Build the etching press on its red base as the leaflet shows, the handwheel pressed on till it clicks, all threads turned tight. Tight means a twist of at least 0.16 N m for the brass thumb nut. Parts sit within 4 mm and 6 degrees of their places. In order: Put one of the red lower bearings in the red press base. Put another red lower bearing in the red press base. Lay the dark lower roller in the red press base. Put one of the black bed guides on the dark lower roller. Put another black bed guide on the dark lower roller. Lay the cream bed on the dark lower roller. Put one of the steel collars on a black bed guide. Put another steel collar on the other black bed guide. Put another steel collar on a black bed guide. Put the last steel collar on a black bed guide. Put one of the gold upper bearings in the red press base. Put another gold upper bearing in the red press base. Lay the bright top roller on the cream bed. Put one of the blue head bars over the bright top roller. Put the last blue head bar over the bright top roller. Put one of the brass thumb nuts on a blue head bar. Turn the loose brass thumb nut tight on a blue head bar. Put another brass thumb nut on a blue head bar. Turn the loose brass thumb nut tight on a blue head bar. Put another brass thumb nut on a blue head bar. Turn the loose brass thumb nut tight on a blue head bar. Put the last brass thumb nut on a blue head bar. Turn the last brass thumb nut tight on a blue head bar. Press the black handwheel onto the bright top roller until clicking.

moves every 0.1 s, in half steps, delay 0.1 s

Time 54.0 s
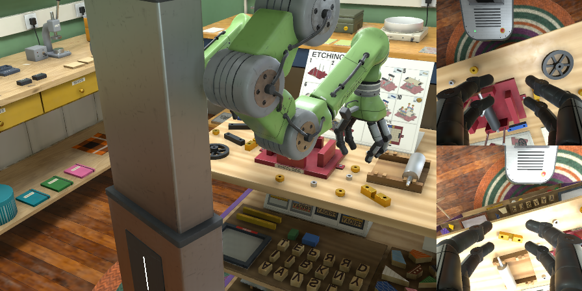C526 R582634506501600500433500574048t518468646i518532647m482532646r482468647e530597457 L518636574501600500438501579045t518531646i518469646m482469646r482531646e463602531

L502504506 B502492475
hold
hold
hold
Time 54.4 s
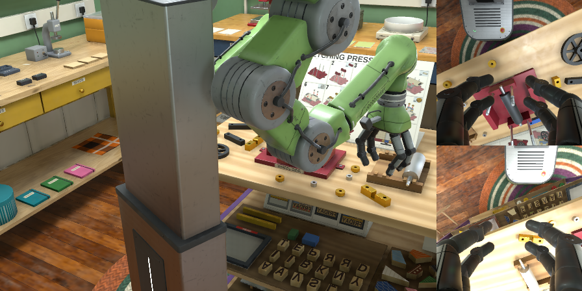C526 R589635494499600501440499580048t518468646i518532647m482532646r482468647e531597452 L531635568500600501445499583046t518531646i518469646m482469646r482531646e471602531

hold
hold
hold
hold
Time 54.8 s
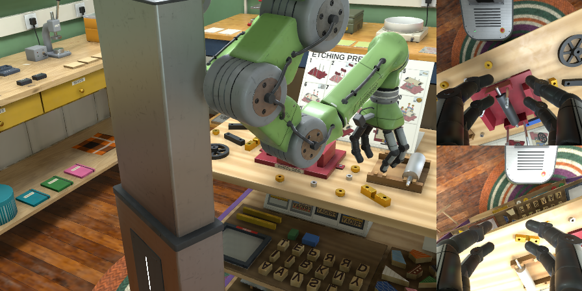C526 R587634496500600500439500580048t518468646i518532647m482532646r482468647e531597453 L528636570500600500445500583046t518531646i518469646m482469646r482531646e470602531

hold
hold
hold
L523504516500506500500
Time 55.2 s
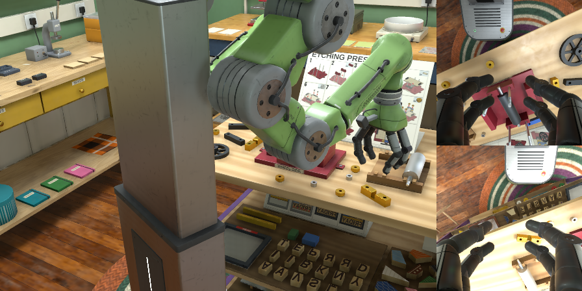C526 R587634495500600500439500580048t518468646i518532647m482532646r482468647e531597452 L529636569500600500445500583046t518531646i518469646m482469646r482531646e471602531

L552504528500510500500e532488526
L579502542500510500500
L596502553500506500500
L603498563500498500500
